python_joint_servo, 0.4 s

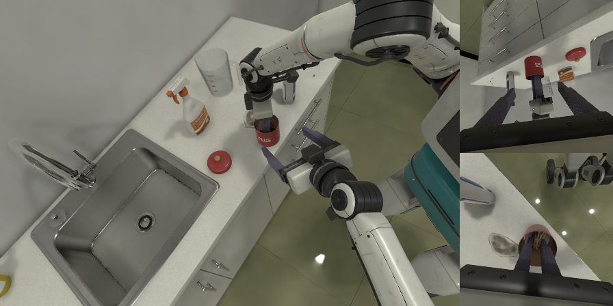R joints 136 -14 141 110 48 50 134, 410 -375 883, 0 0 -100, 22 98 0, 19. L joints 95 10 -95 105 -114 29 -148, 390 -244 988, 15 -85 -50, 99 17 0, 105. Torso joints 291. Camera 501 81 1554, 5 -52 -85, -95 25 -21
right.servo_j([2.370, -0.246, 2.458, 1.911, 0.845, 0.880, 2.339])
right.gripper.move(0.019)
left.servo_j([1.666, 0.174, -1.656, 1.838, -1.986, 0.499, -2.576])
left.gripper.move(0.105)
torso.move(0.291)

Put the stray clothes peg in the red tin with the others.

right.servo_j([2.539, -0.295, 2.402, 1.877, 0.694, 1.069, 2.433])
left.servo_j([1.668, 0.174, -1.655, 1.839, -1.984, 0.500, -2.576])
